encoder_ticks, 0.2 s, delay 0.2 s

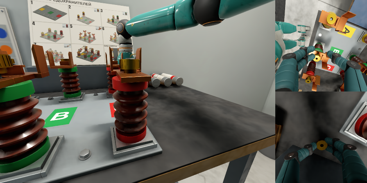R joints 106 52 -76 62 -88 86 103, 647 -228 21, 0 -1 -100, -34 94 -1, 19, tips 0 -18 145, 12 17 146, -12 18 146. L joints 150 65 -94 123 -56 80 90, 359 89 198, -1 1 -100, 99 11 -1, 30, tips 0 24 145, 12 -24 146, -12 -23 146. Torso joints 392. Base. Camera 180 -43 143, 85 -44 -29, -46 -89 0
3255,2641,1183,2754,1048,3030,3225,19,0,-18,145,12,17,146,-12,18,146,3750,2784,977,3451,1412,2960,3070,30,0,24,145,12,-24,146,-12,-23,146,392,0,0,2048

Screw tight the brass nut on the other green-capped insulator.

3258,2643,1184,2757,1048,3032,3226,3,0,-9,142,12,9,144,-12,11,144,3802,2689,925,3426,1434,2890,3657,31,0,24,145,12,-24,146,-12,-23,146,391,0,0,2048
